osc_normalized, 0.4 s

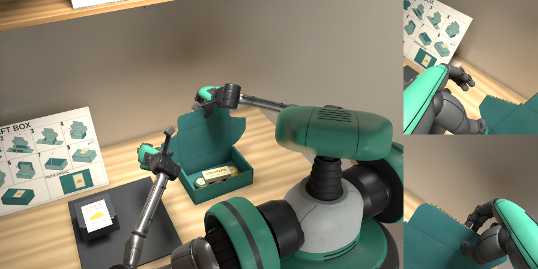R 624 0 1132, 34 0 -94, 94 0 34, 21, tips 16 30 124, 23 67 125, 6 66 124, -10 40 65, -22 39 59. L 574 190 1068, 59 -57 -58, -71 -71 -2, 60, tips 15 -9 124, 24 -84 126, 6 -84 126, -10 -40 66, -22 -39 60. Base. Camera -410 470 1912, 72 -32 -61, -43 -90 -4

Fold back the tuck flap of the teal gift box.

[0.000, -0.005, 0.002, 0.000, 0.000, 0.000, 0.61, -0.010, -0.059, 0.018, 0.003, 0.008, 0.011, 0.000, 0.020, 0.014, 0.000, -0.001, 0.017, -0.002, 0.000, 0.015, 0.000, 0.000, 0.000, 0.000, 0.000, 0.000, -0.25, 0.000, 0.000, 0.000, 0.000, 0.000, 0.000, 0.000, 0.000, 0.000, 0.000, 0.000, 0.000, 0.000, 0.000, 0.000, 0.000, 0.000, 0.000]
